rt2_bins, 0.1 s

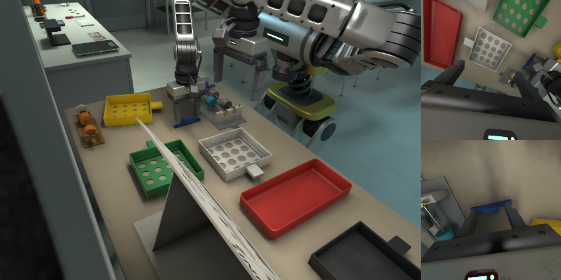R 430 -20 33, 0 0 -100, 100 0 0, 60. L 409 195 229, 0 0 -100, 19 -98 0, 110. Base. Camera 783 666 520, -44 -67 -61, -85 53 3

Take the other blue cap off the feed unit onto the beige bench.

0 128 127 144 128 128 128 116 128 128 128 128 128 128 0 128 128 128
